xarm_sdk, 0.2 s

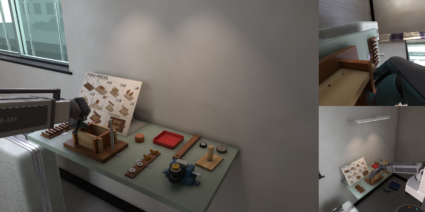R 639 292 84, 65 11 -75, -23 97 -5, 8, tips 15 36 122, 23 61 122, 6 58 123, -8 29 64, -17 31 57. Base. Camera 55 -609 597, 74 57 -36, 61 -79 2
arm.set_servo_cartesian([639.0, 292.3, 83.5, -175.8, 41.4, -163.8])
arm.set_gripper_position(73)
arm.move_thumb(15.3, 36.2, 121.7)
arm.move_index(23.0, 60.5, 122.0)
arm.move_middle(6.0, 57.7, 123.2)
arm.move_ring(-8.2, 28.5, 64.4)
arm.move_little(-17.4, 30.9, 57.3)
base.move(0.0, 0.0, 0.0)

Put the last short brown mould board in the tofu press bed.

arm.set_servo_cartesian([639.1, 292.4, 83.3, -175.8, 41.4, -163.7])
arm.set_gripper_position(140)
arm.move_thumb(13.3, 30.2, 121.7)
arm.move_index(22.0, 62.5, 122.0)
arm.move_middle(7.0, 59.7, 123.2)
arm.move_ring(-8.6, 28.6, 62.8)
arm.move_little(-17.4, 30.9, 59.3)
